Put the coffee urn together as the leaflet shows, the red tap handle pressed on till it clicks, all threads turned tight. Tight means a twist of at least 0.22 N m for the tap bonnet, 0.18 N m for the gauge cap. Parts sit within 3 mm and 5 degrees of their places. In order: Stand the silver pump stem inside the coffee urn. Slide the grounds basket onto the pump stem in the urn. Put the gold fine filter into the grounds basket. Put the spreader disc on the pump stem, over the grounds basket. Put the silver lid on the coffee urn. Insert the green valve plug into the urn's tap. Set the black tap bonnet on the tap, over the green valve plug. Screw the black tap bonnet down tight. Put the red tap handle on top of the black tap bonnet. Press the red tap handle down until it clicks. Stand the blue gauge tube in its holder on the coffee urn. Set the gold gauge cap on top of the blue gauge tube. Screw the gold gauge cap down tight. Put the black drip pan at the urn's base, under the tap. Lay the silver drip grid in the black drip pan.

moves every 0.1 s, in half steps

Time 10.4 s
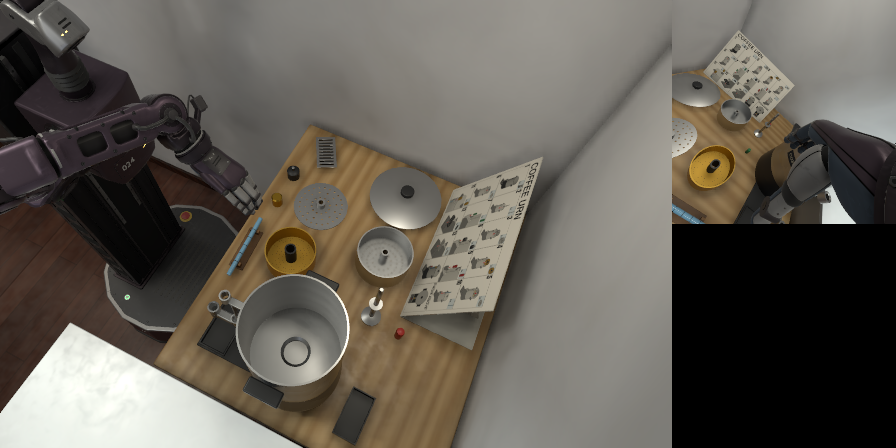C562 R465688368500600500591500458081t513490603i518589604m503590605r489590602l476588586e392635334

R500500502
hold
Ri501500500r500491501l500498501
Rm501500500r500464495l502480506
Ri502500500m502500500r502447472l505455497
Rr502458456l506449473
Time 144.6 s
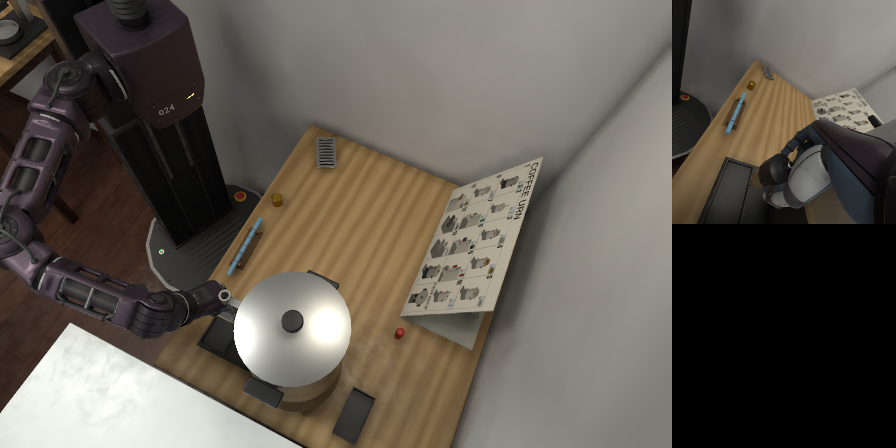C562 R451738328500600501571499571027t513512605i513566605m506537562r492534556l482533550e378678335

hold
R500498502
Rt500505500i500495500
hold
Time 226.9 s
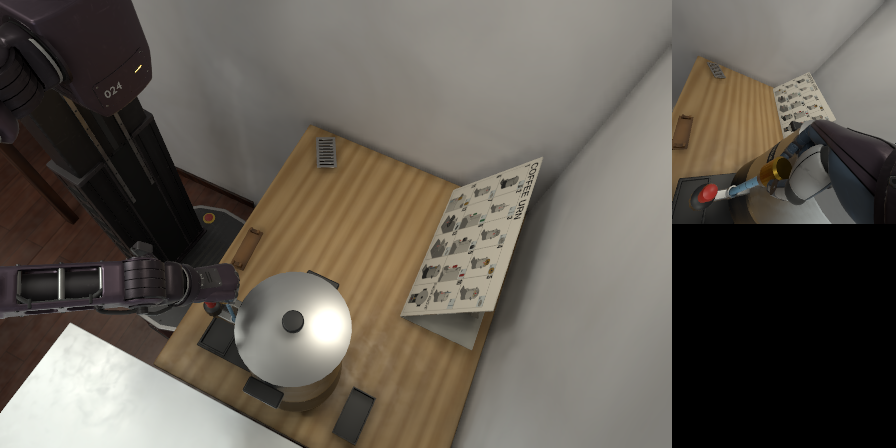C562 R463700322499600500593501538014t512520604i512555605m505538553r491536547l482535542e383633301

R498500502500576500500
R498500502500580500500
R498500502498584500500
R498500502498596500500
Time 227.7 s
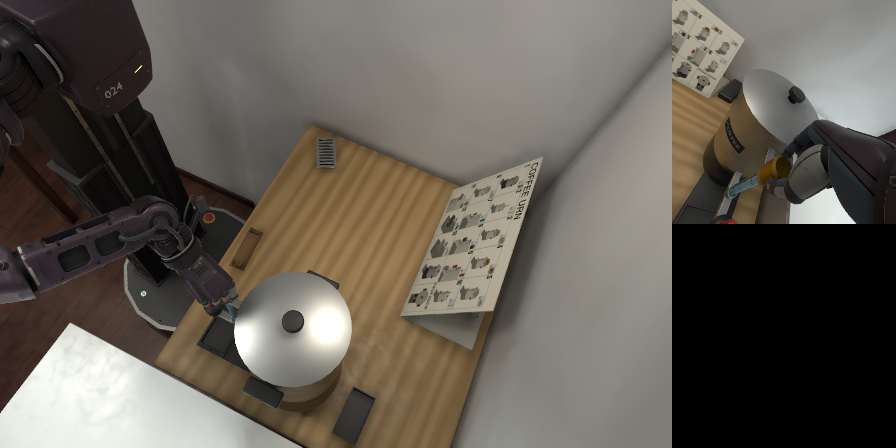C562 R463700322501600501574500433014t513521604i512556606m505538553r491536547l482535542e389639302

R498498502498518502500
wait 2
R498498504500500500500
hold
Rt502519494
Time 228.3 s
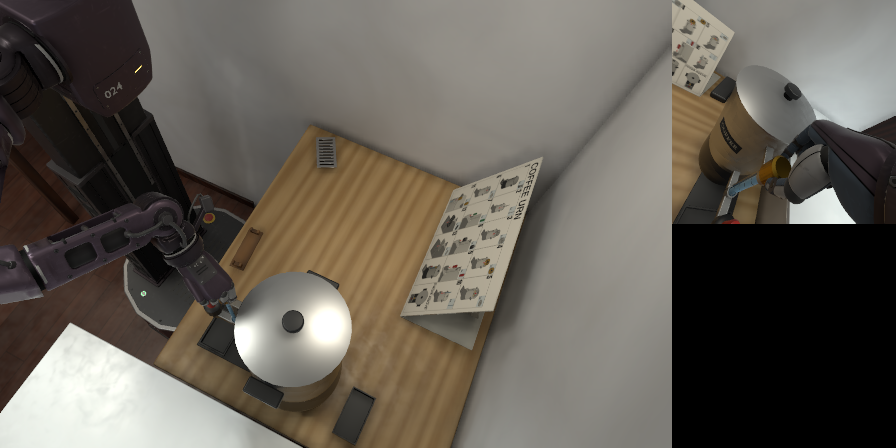C562 R463700322500600500571500430014t514521604i512556606m505538553r491536547l482535542e391640302

hold
Rt501518494i503480493
R498500504t500509498i501490498
Rt500499500i500501500
R498500502498486500500t500498500i500502500
R498500502498462500500t500496500i500504500e470490498
R498500502500432500500t500494500i500506499m500499503r500500501l500499502
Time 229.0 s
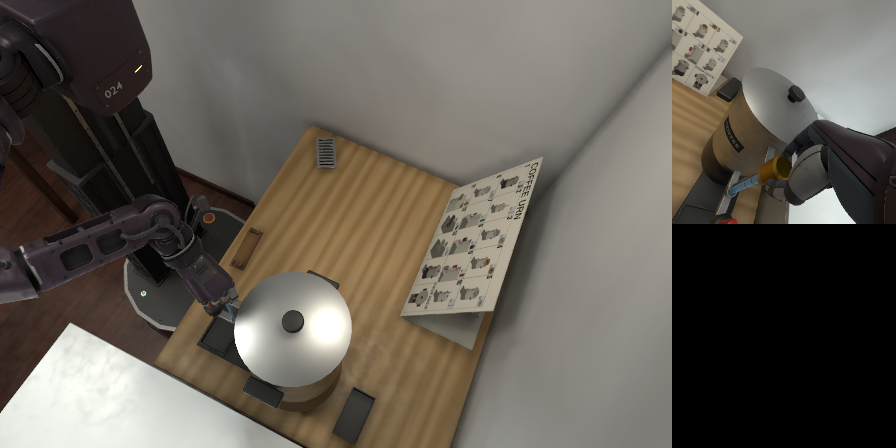C562 R463701322500600500579500438018t513518604i512560606m505538553r491536547l482535542e389639302

R500500504500408500500t500496500m500500505r500499503
R500498504500400500500t500499500i501502500m500500505r500497504l501499505
R500498504500406500500m500500505r500499505l500500503
R502498504502414500500m500499504l500500502
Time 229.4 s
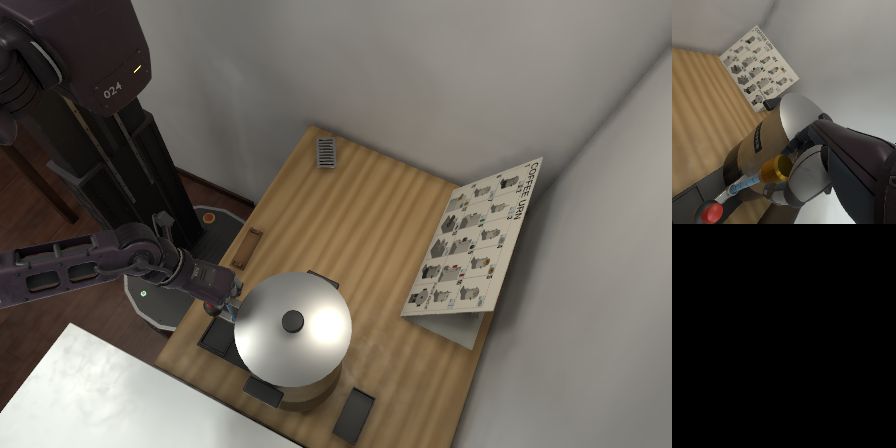C562 R463701322499600500600501497023t513515604i513564606m505538559r492533551l482534547e380635301

R502498502500420500500i500499500m500499503r500500502l500500501
R502498502500426498500r500500502l500500501
R500498502500426498500m500500501l500500501
R500500504500418500500r500500502l500500501
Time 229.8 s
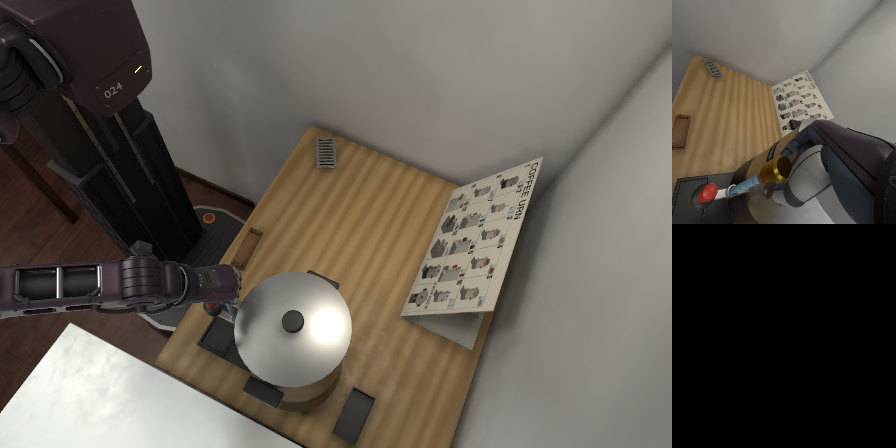C562 R463701322500600499588500547022t513515604i513563606m505537562r492534554l481534548e382634301

R500498506500402500500e552518501
R500498508500392500500l501500501
R500498506500388500500l501499502
R498500506500386500500l500500501e587512513
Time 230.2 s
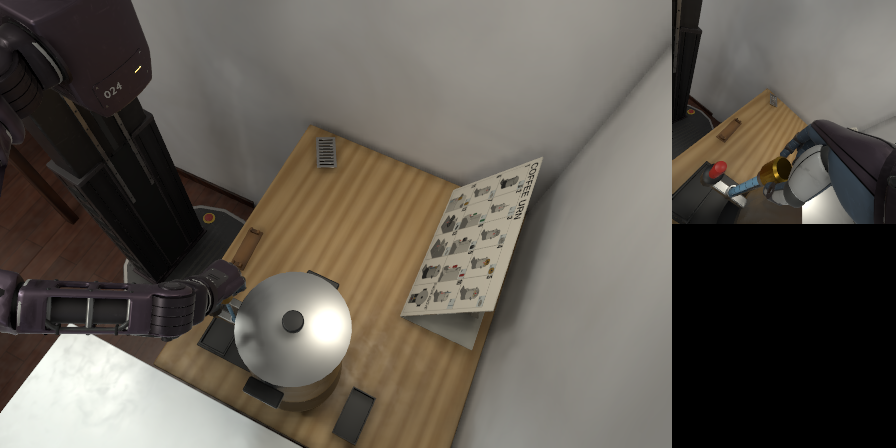C562 R463701322500600499536501593022t513515604i513563606m505537562r492534555l482533549e394637302

R496500504500386500500l500499501e601484520
R498498504500400500500e596460524
R498496504500422500500
R498500502498448500500
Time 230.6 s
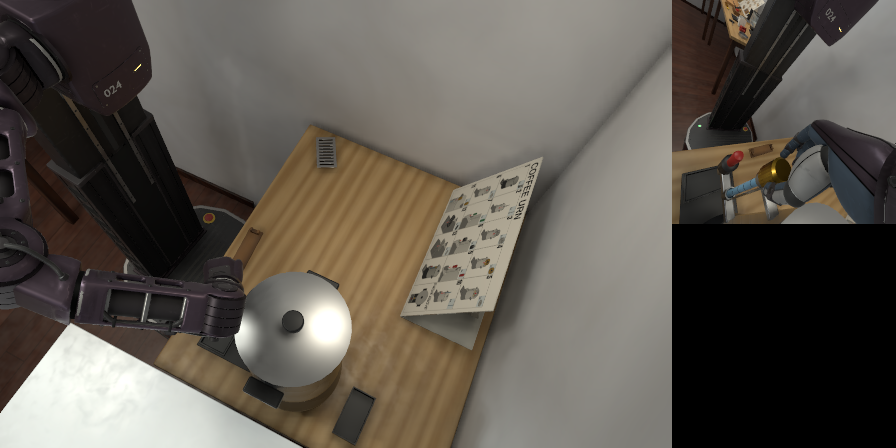C562 R463701323500600501474499597022t513515604i513563606m505537562r492534555l482533550e412632307

R498498500498474500500e533464516
R498498500498490500500t499501500
hold
hold
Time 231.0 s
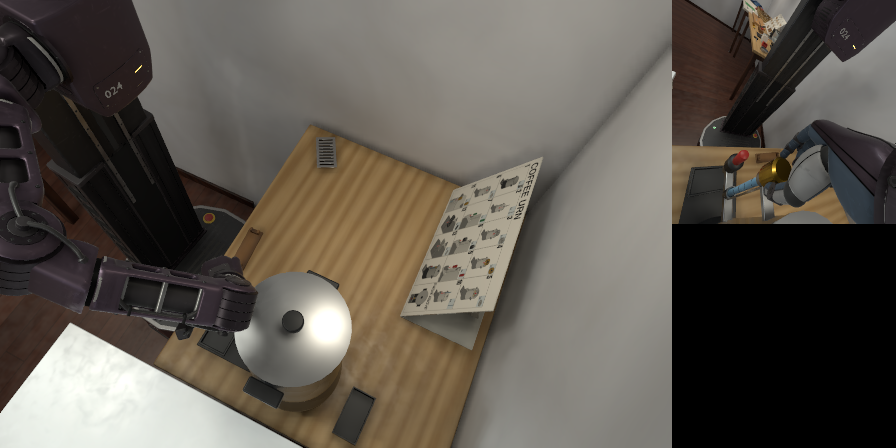C562 R463700323501600500457500590022t513516604i513563606m505537562r492534555l482532550e417628309

hold
Rt500505500i500494500
hold
Rt500499500i500494500
R498500504500506500500t500499500i500494500
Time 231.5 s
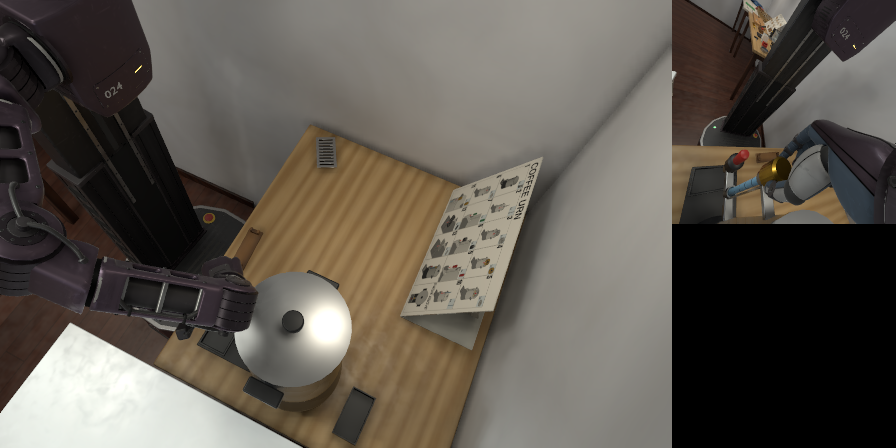C562 R463701322500600500457500590018t513517605i513558606m505537562r492534555l482532550e417628309

R498500504500526500500i500494500
R498498504500550500500t501508499i501493498l500500499
R500498502500578500500t501517497i502488496m500500497r500500498l501500498
R500498502500600500500t502522494i503483493e408522470
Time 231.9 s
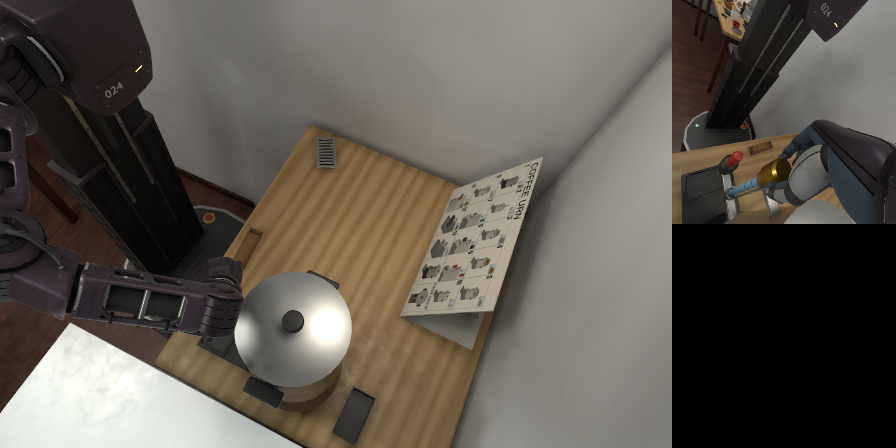C562 R463701323500600500479500598016t512517605i513554606m505537562r492534555l482532550e410628306

R500498502500612500500r500500497l501500498
R500498502500614498500t503521494i502481493m500500497l501500498
R500498502500610498500t504519495r500500498l501500498
R500498502500608500500t505519495m500500497r500500498l500500498e434478496
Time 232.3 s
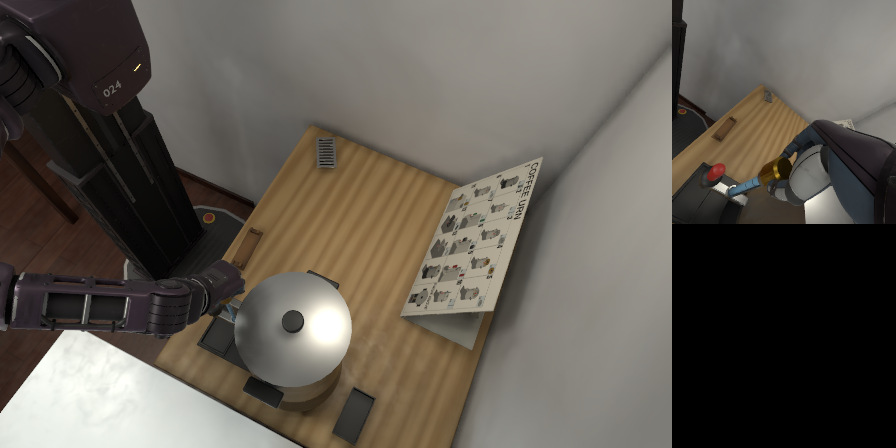C562 R463701323500600499560501580014t511520604i512556605m505537558r492533552l483533547e392629302

R500498500500592500500
R500498500500570498500m500500498r500500498l500500498
R498498502500558500500e490470503
R498498504500556500500t502519495m500500498r500500498l500501498e488492501
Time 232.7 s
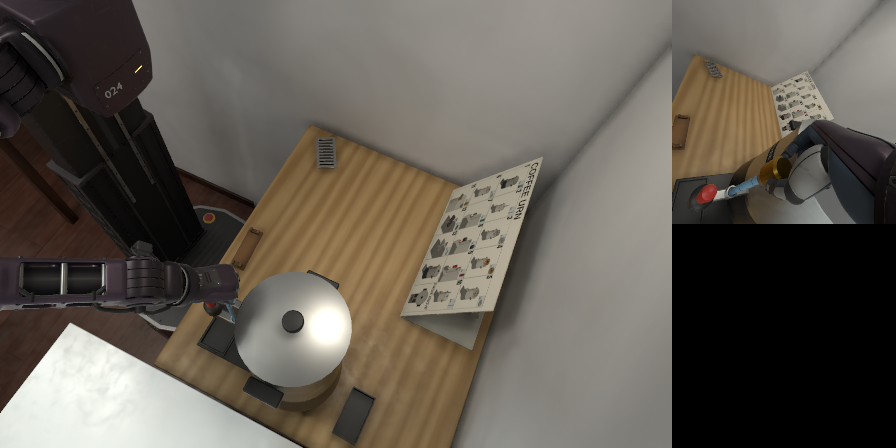C562 R463701322500600500593500538014t513520604i512556605m506537555r492533550l482533545e386623302

R498500504500562502500e478530497
R498498502500570500500
R498498500500580500500t504519495m500501499r500501499l500501499
R498498500498594500500
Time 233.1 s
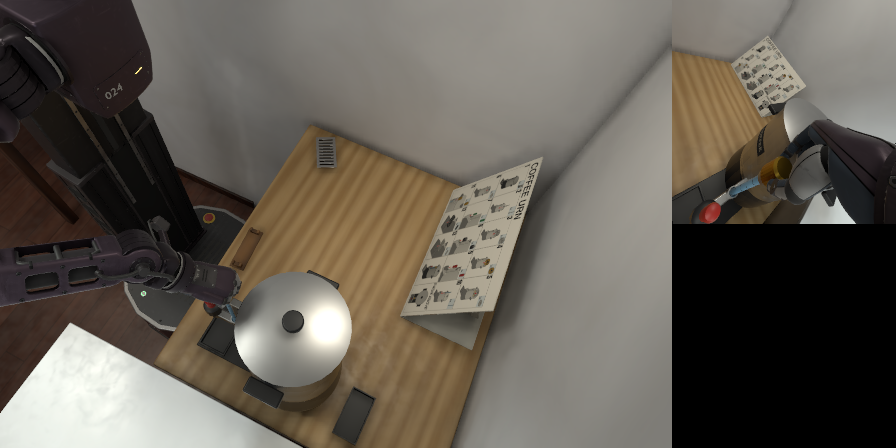C562 R463701322500600501600500492014t512520604i512556606m506537554r492534548l482534543e383629301

R498498500498604500500
R498498500498594500500e552516501
R496498500498574500500r499501499l500501500
R496498500498544500500
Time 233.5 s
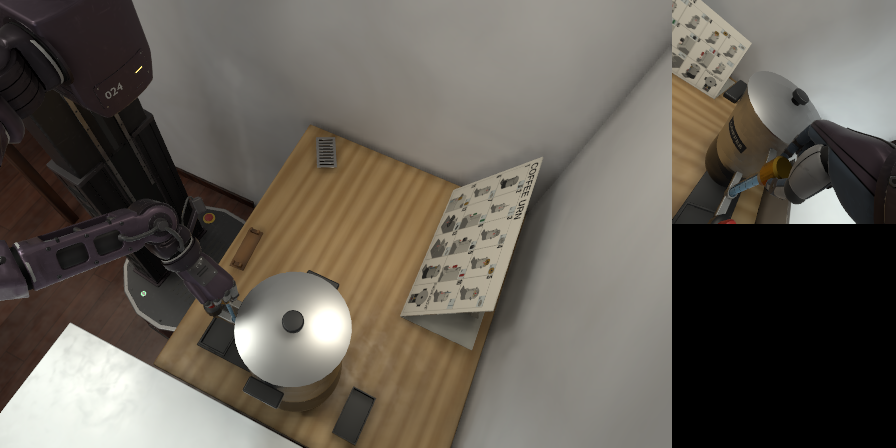C562 R463701322501600501580500440014t513520604i512556606m506538553r492534548l482534543e391633302

R496498502498520500500
hold
R496498502500502502500
hold
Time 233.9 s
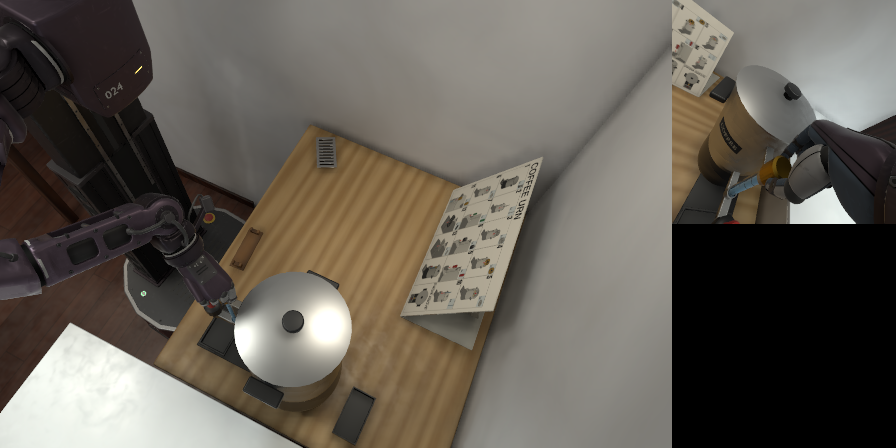C562 R463701322501600500571499429014t513520605i512556606m506538553r491535547l482535543e393634302

hold
Rt501515496i503483495r500501500
R496498502500496500500t500506499i501493499
R496498502498476500500t500499500i500501500r500499500
R496498502498452500500t500497500i500503500r500499500
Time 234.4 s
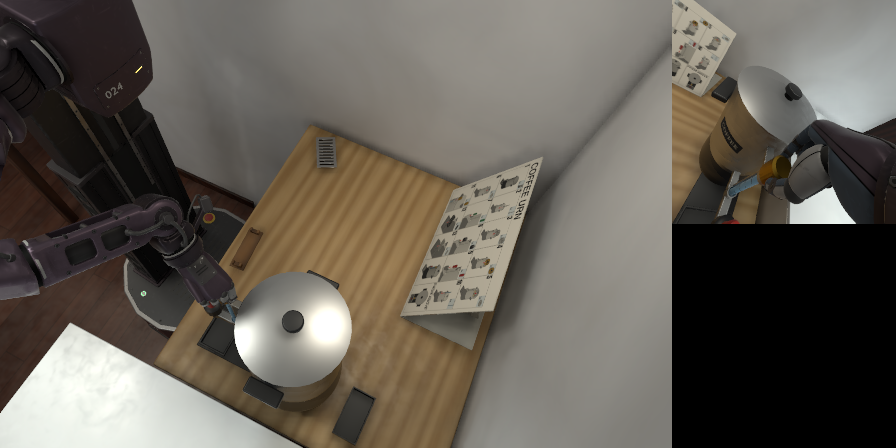C562 R463701322501600500574500433016t514519605i512558606m506538553r491535547l482535543e392634302

R498500504500422502500t500495500i500504500
R498500504500402502500t499494500i500506499m500499504r500500502l500500502
R500500504500402500500t499498500m500500505r500499505l500498504
R500498504500414498500i500502500m500500505r500499504l500499503
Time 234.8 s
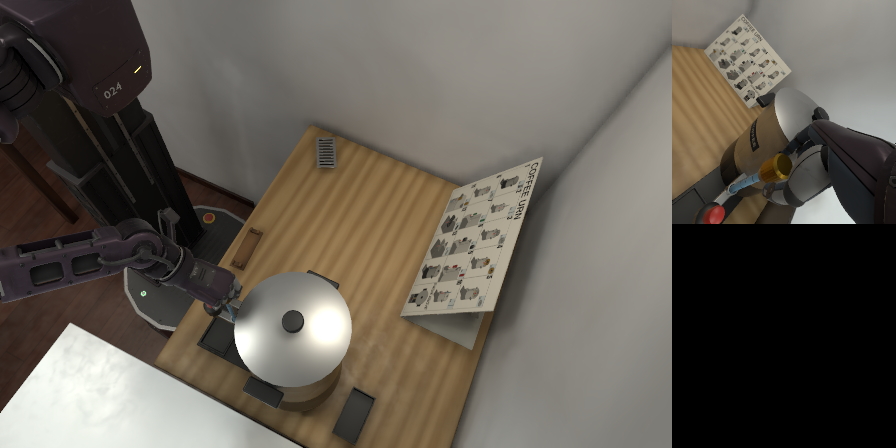C562 R463701322499600500598501479023t514514605i512563605m506537555r491534549l481535544e382632301

R502498504502426500500i500499500m500500505l501499504e514442503
R502498502500434500500r500500502l501499503e522448503
R504496498498438498500m500499503e514484501
R500500504500440500500r500500502e502530498
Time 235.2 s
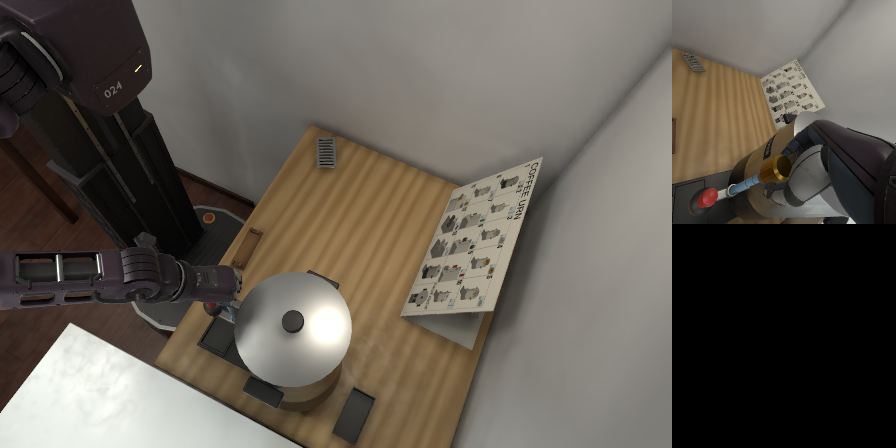C562 R463701322500600499594500533022t513515605i512563605m506537561r492534553l482533549e385625302

R498500504500438500500r500500502l500500501e498552496
R496500504500420500500
R498498506500400500500
R500498508500386500500
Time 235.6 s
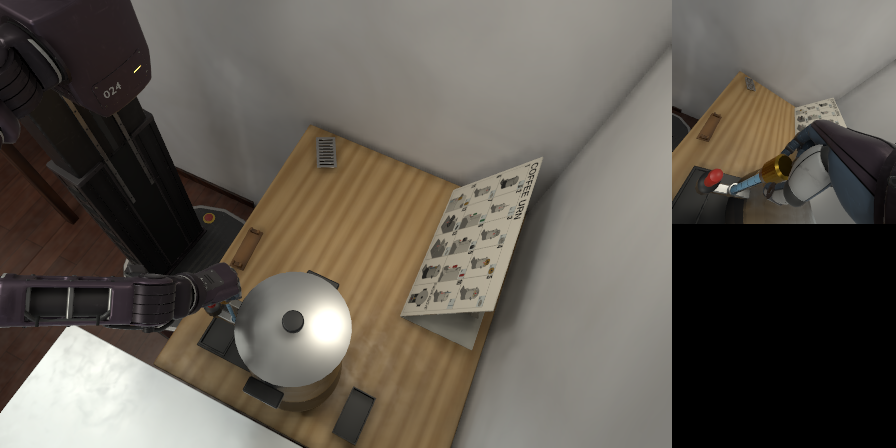C562 R462701322500600499564501577022t513515605i512563605m506536562r492533555l482533550e388634301

R502498508500384500500r500500501e587514511
R500500504500386500500e593500516
R498500504500388500500e600482522
R496500502500408500500
